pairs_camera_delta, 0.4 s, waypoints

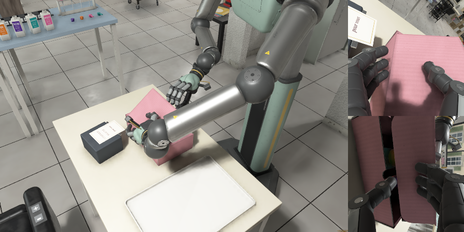R 8 -45 1079, -54 79 -28, -36 -52 -77, 30, tips 0 -25 145, 23 23 147, 0 23 146, -23 25 146. L -123 28 1023, -30 -27 91, 69 -72 1, 58, tips 0 39 145, 23 -37 146, 0 -37 146, -23 -36 146. Base. Camera 805, 0 -75 -66

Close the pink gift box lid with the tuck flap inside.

R: position x=-2 y=+13 z=+4 rotation rx=+4.3 ry=+4.1 rz=-5.1 grip=-1 thumb thumb_x=+0 thumb_y=+0 thumb_z=+0 index index_x=+0 index_y=+0 index_z=+0 ring ring_x=+0 ring_y=-5 ring_z=+1 | L: position x=+4 y=+0 z=+5 rotation rx=-0.9 ry=-0.8 rz=+0.8 grip=+1 thumb thumb_x=+0 thumb_y=+0 thumb_z=+0 index index_x=+0 index_y=+1 index_z=+0 middle middle_x=+0 middle_y=+0 middle_z=+0 ring ring_x=+0 ring_y=+15 ring_z=-3 | base forward=+0 left=+0 turn_left=+0.0
